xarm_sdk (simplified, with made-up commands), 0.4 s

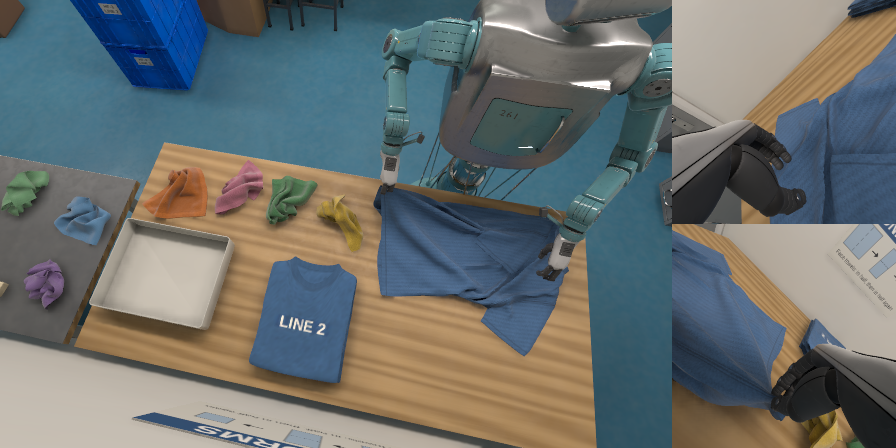R 231 -310 897, 0 0 -100, 100 0 0, 0, tips 14 42 124, 22 54 125, 4 54 124. L 398 203 878, 0 0 -100, -100 0 0, 39, tips 15 -20 124, 21 -74 126, 4 -74 125. Base. Camera 816 -358 1982, -36 -8 -93, -20 98 -1
right.set_servo_cartesian([231.4, -310.3, 897.4, -179.7, 0.2, 90.1])
right.set_gripper_position(0)
right.move_thumb(14.4, 42.1, 123.7)
right.move_index(21.5, 54.5, 124.9)
right.move_middle(3.8, 54.3, 124.0)
left.set_servo_cartesian([397.6, 203.2, 878.1, 179.8, -0.2, -89.7])
left.set_gripper_position(346)
left.move_thumb(15.2, -19.7, 124.3)
left.move_index(21.3, -73.6, 125.6)
left.move_middle(4.1, -74.1, 125.5)
base.move(0.0, 0.0, 0.0)

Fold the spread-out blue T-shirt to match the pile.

right.set_gripper_position(4)
right.move_thumb(15.4, 46.1, 122.1)
right.move_index(20.8, 50.6, 123.4)
right.move_middle(3.8, 54.0, 123.9)
left.set_servo_cartesian([309.2, 234.8, 875.4, 179.5, -0.1, -89.7])
left.set_gripper_position(350)
left.move_thumb(15.3, -19.6, 124.3)
left.move_index(21.2, -73.6, 125.6)
left.move_middle(4.1, -73.9, 125.4)
base.move(0.0, -0.2, 0.0)
